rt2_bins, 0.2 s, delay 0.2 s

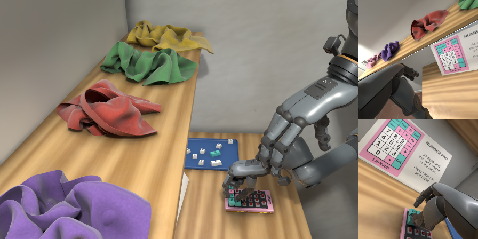R 442 -291 51, 22 -10 -97, 74 -63 23, 5, tips 17 33 122, 25 65 125, 6 44 75, -13 40 66. L 495 3 395, 0 0 -100, -100 0 0, 96, tips 17 13 122, 29 -106 123, 6 -107 125, -18 -107 121. Camera 826 399 715, -27 -84 -47, -95 32 -3

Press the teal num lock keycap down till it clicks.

0 128 128 134 128 128 128 219 129 127 128 128 128 128 128 128 128 128 128 128 128 128 128 128 128 128 0 128 128 128 128 128 128 128 128 128 128 128 128
